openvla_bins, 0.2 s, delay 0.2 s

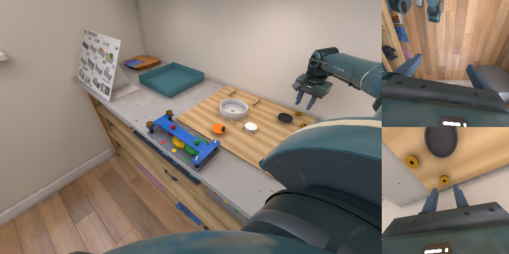R 492 -100 692, 20 64 74, -58 -54 62, 37. L -370 248 180, 0 75 67, -81 39 -44, 110. Base. Head -36 42. Camera 455, 0 -75 -67

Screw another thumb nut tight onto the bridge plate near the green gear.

128 134 134 125 105 112 86 128 128 128 128 128 128 255 128 128 128 128 128
